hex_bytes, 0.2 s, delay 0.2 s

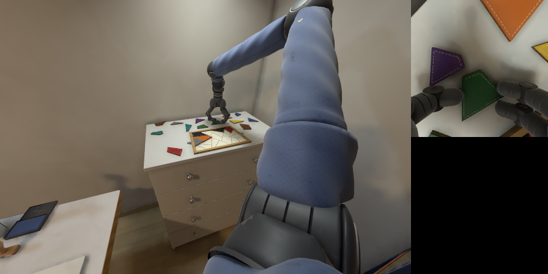R 83 425 885, 2 100 -1, 90 -2 -44, 44, tips 0 -34 159, 15 33 161, -15 33 160. Base. Head -51 32. Camera 434, 0 53 85, 100 0 0

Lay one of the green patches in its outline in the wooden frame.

7AE8007667FD7FB855CF6800800800800800800800800800800800800800800
